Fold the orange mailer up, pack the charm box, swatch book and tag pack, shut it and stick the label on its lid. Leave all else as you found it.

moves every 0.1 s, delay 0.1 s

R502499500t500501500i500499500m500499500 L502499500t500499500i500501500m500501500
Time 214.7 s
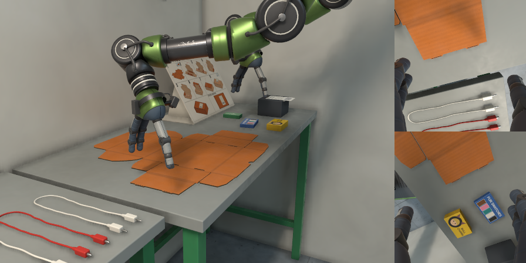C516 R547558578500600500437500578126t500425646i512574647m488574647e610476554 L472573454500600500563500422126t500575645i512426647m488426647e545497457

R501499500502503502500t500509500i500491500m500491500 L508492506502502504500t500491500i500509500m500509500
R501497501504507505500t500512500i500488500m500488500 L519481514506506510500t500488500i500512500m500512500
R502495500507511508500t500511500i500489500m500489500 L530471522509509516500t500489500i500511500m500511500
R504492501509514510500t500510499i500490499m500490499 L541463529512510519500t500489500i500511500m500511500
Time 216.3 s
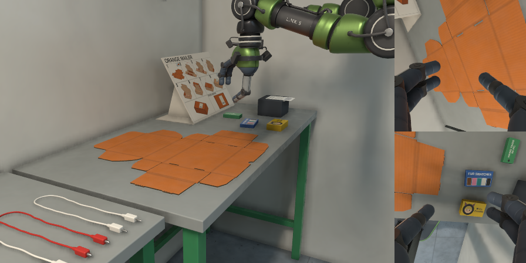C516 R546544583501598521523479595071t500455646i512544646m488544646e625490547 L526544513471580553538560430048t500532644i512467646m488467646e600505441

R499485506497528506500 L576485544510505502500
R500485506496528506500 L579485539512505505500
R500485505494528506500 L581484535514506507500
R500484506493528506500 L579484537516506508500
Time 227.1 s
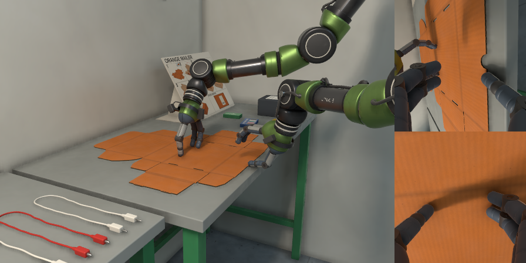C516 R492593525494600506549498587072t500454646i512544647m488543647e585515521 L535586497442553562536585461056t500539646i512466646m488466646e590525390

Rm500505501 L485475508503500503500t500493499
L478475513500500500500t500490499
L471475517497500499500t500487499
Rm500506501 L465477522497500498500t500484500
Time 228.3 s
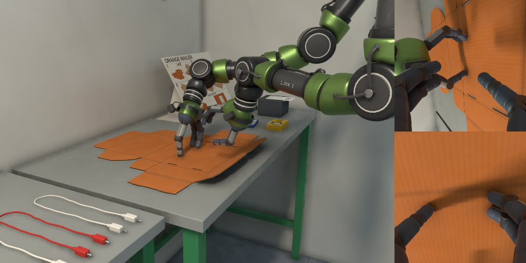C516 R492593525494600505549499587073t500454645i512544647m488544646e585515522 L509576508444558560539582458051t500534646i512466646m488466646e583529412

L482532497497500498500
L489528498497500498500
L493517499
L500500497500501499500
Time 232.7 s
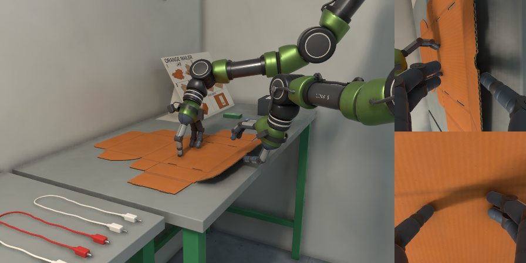C516 R492593525493600505549499587072t500455645i512543647m488545645e585515522 L530583498445556562537583458053t500536645i512466646m488466646e591526394

L471477517t500498500
L468482519
L465490519t500496500
L462497518
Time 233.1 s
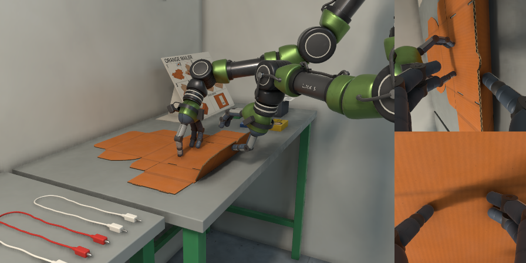C516 R492593525493600505549499587072t500455645i512543647m488545645e585515522 L522576503446556562537583458055t500538645i512466646m488466646e589528402

L461505513500499500500t500495500
L461513508499499499500
L465520502498500499500t500495500
L470526499497500498500t500496500
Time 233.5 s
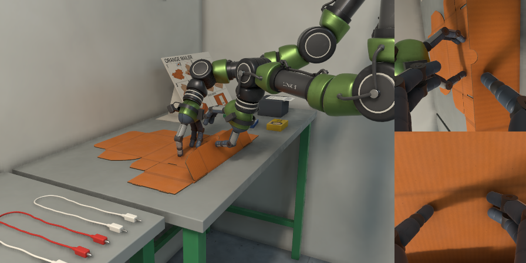C516 R492593525493600505549499587072t500455645i512543647m488545645e585515522 L510576507446557562538582458053t500536645i512466646m488466646e584529411

L477531498496500498500
L480534498496499498500t500503501
L483529500t500508503
L486520501499500500500t500517505
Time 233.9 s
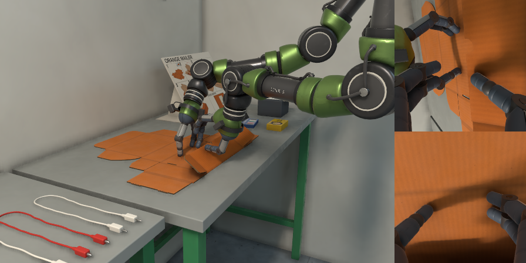C516 R492593525492600505549499587073t500454645i512543647m488544645e585514522 L505583506448561560541579455037t500520641i512466646m488466646e580529416

L492502498500502501500t500526508
L500487493501504502500t500532508
L510480485502506502500t500535507
L522481476502507502500t500532504
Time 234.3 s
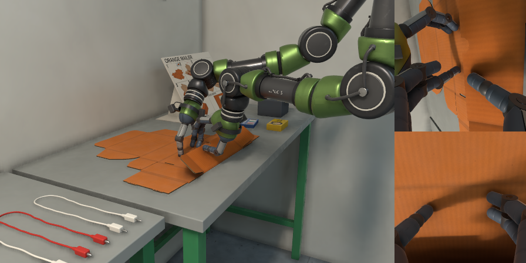C516 R492593525493600505549499587072t500454645i512543647m488544645e585514522 L504582506449561560540579454039t500522643i512466646m488466646e581529416

R507521500 L527488469500509501500t500522501
L525497464498510499500t500511500
L511506460496513497500t500494499
L497511458494515496500t500484499
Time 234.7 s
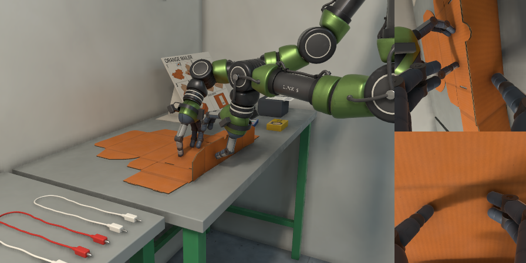C516 R492593525494600504549499587072t500455645i512544646m488545645e585515522 L511577496454560565534580451071t500554647i512466646m488466646e589528406

L483511457493516496500t500483499
L477509460494516497500
L481506472496512498500
hold
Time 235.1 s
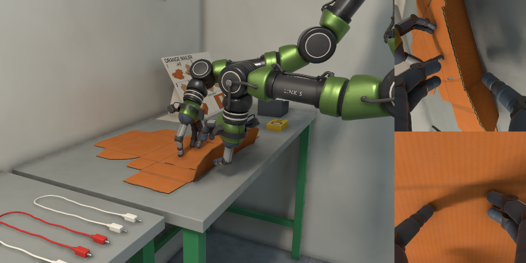C516 R492593525494600504549499587072t500455645i512544646m488545645e585515522 L509580482469566568528575440055t500538646i512466646m488466646e593528408

hold
L498501500
L498501501499500500500
hold
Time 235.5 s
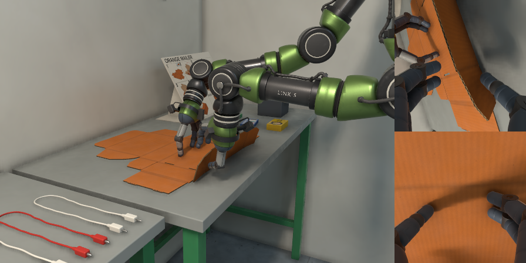C516 R492593525494600504549499587072t500455645i512544646m488545645e585515522 L506581478473568569525574437053t500536646i512466646m488466646e592528409

L492501497499502500500
L480500489498507499500
L469499489498513499500
L463498497499518499500
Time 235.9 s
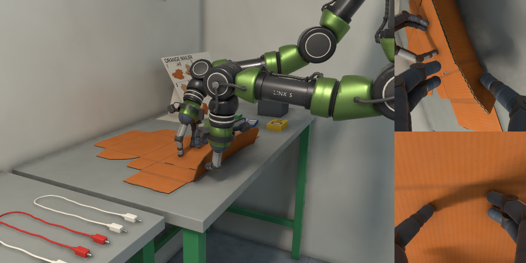C516 R492593525494600504549499587072t500455645i512544646m488545645e585515522 L503581476476568569522573435053t500536646i512466646m488466646e590528411

L466497512499522500500
L473496526499526500500
L484495536499529500500t500499499
L496495541500530500500
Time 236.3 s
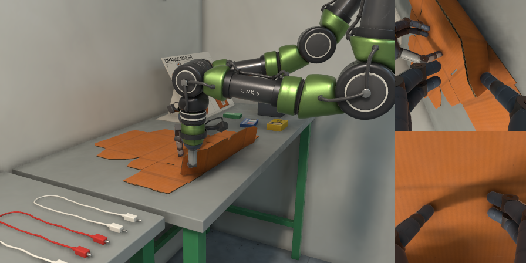C516 R492593525494600504549499587072t500455645i512544646m488545645e585515522 L494579480495569572505572431054t500537646i512466646m488466646e576529418

L509494540500529500500
L520494536500527500500t500498500
L528495529500523500500t500498500
L535498521500519500500
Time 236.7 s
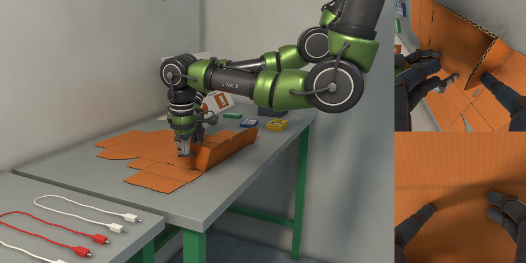C516 R492593525494600504549499587072t500455645i512544646m488545645e585515522 L498577492519569569482572433053t500536645i512466646m488466646e565528424

L537502513500516500500t500498500
L536506507500512500500t500498500
L532509501500509500500
L529512497500507499500
